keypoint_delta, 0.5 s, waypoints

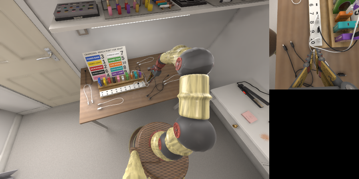R 149 748 538, -28 96 -9, -27 1 96, 6. Base. Camera 826, 0 86 51, 100 0 0

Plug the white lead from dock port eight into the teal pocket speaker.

R460368523548505499532505474
